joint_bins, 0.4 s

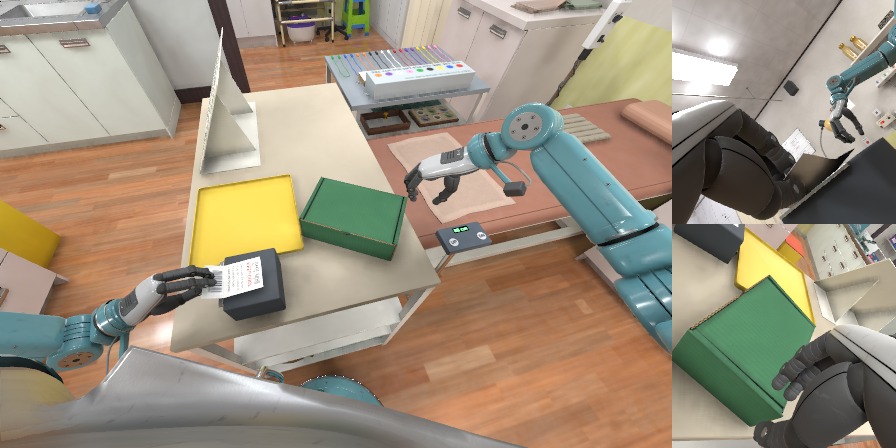R joints 66 27 -50 79 81 -76 -47, 559 -106 135, 7 0 -100, 12 99 1, 34, tips 15 23 124, 21 71 126, 4 71 125. L joints 10 85 -79 106 46 76 -5, 283 301 92, 62 -64 -46, -33 32 -89, 0, tips 16 -39 123, 21 -50 124, 5 -50 125. Torso joints 288. Base. Head 12 54. Camera 147 15 553, 57 12 -81, 21 -98 0

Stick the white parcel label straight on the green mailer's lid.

128 128 128 128 128 128 128 90 128 128 128 128 128 128 128 128 128 127 140 130 142 130 153 136 0 128 128 128 128 128 128 128 128 128 128 128 128 128 128 128
